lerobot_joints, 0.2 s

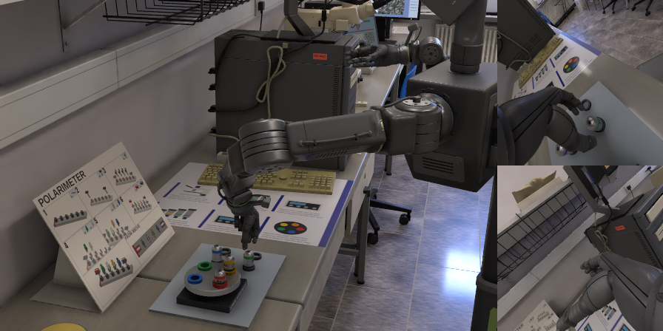R joints 7 42 33 139 70 -68 91, 443 -273 471, 48 86 -15, 87 -49 -6, 81, tips 13 -10 103, 18 89 104, 3 90 105, -11 90 102, -24 88 86. L joints 89 53 -123 97 105 -35 -41, 471 224 85, -6 18 -98, -29 94 19, 46, tips 13 -10 105, 20 -69 106, 5 -69 105, -9 -34 55, -18 -33 50. Torso joints 780. Base. Camera -402 1450 871, 54 -76 -36, -81 -58 0
{"right_j1.pos": 6.6, "right_j2.pos": 42.4, "right_j3.pos": 32.8, "right_j4.pos": 139.4, "right_j5.pos": 69.6, "right_j6.pos": -68.2, "right_j7.pos": 90.7, "right_grip.pos": 100, "right_thumb_x.pos": 12.5, "right_thumb_y.pos": -10.4, "right_thumb_z.pos": 103.3, "right_index_x.pos": 17.8, "right_index_y.pos": 89.0, "right_index_z.pos": 104.3, "right_middle_x.pos": 3.3, "right_middle_y.pos": 89.6, "right_middle_z.pos": 105.3, "right_ring_x.pos": -10.6, "right_ring_y.pos": 89.9, "right_ring_z.pos": 102.2, "right_little_x.pos": -23.6, "right_little_y.pos": 87.8, "right_little_z.pos": 85.8, "left_j1.pos": 89.3, "left_j2.pos": 52.8, "left_j3.pos": -123.4, "left_j4.pos": 97.2, "left_j5.pos": 104.6, "left_j6.pos": -34.5, "left_j7.pos": -40.7, "left_grip.pos": 57, "left_thumb_x.pos": 13.3, "left_thumb_y.pos": -9.9, "left_thumb_z.pos": 104.5, "left_index_x.pos": 19.5, "left_index_y.pos": -68.9, "left_index_z.pos": 105.7, "left_middle_x.pos": 5.0, "left_middle_y.pos": -68.6, "left_middle_z.pos": 105.1, "left_ring_x.pos": -8.5, "left_ring_y.pos": -33.8, "left_ring_z.pos": 55.4, "left_little_x.pos": -18.2, "left_little_y.pos": -32.8, "left_little_z.pos": 50.0, "t1.pos": 779.5, "forward.pos": 0.0, "left.pos": 0.0, "turn_left.pos": 0.0}

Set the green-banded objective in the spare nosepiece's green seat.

{"right_j1.pos": 6.7, "right_j2.pos": 42.5, "right_j3.pos": 32.8, "right_j4.pos": 139.4, "right_j5.pos": 69.6, "right_j6.pos": -68.3, "right_j7.pos": 90.8, "right_grip.pos": 100, "right_thumb_x.pos": 12.5, "right_thumb_y.pos": -10.3, "right_thumb_z.pos": 103.3, "right_index_x.pos": 17.8, "right_index_y.pos": 89.0, "right_index_z.pos": 104.3, "right_middle_x.pos": 3.3, "right_middle_y.pos": 89.6, "right_middle_z.pos": 105.3, "right_ring_x.pos": -10.6, "right_ring_y.pos": 89.9, "right_ring_z.pos": 102.2, "right_little_x.pos": -23.6, "right_little_y.pos": 87.8, "right_little_z.pos": 85.8, "left_j1.pos": 88.4, "left_j2.pos": 53.1, "left_j3.pos": -122.6, "left_j4.pos": 98.0, "left_j5.pos": 101.2, "left_j6.pos": -33.5, "left_j7.pos": -35.7, "left_grip.pos": 57, "left_thumb_x.pos": 12.8, "left_thumb_y.pos": -9.8, "left_thumb_z.pos": 104.5, "left_index_x.pos": 19.5, "left_index_y.pos": -68.7, "left_index_z.pos": 105.7, "left_middle_x.pos": 4.5, "left_middle_y.pos": -69.5, "left_middle_z.pos": 105.3, "left_ring_x.pos": -8.6, "left_ring_y.pos": -33.8, "left_ring_z.pos": 55.4, "left_little_x.pos": -18.0, "left_little_y.pos": -32.8, "left_little_z.pos": 49.4, "t1.pos": 778.8, "forward.pos": 0.0, "left.pos": 0.1, "turn_left.pos": 0.0}
